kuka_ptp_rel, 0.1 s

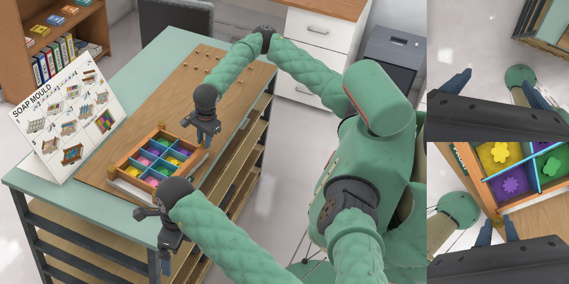R joints 91 40 -84 125 -86 95 -161, 591 -67 84, 0 -1 -100, 92 -40 0, 25. L joints 24 116 -8 128 119 -89 30, 467 510 263, 0 0 -100, 0 -100 0, 110. Torso joints 512. Base. Camera 202 1159 1289, 20 -70 -68, -95 -32 5

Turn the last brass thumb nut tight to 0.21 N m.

R: PTP_REL {A1 0.10, A2 -0.01, A3 -0.05, A4 -0.05, A5 0.16, A6 -0.02, A7 11.47}
R: GRIP(18.6)
L: PTP_REL {A1 -0.01, A2 0.02, A3 0.06, A4 -0.03, A5 0.04, A6 -0.04, A7 -0.02}
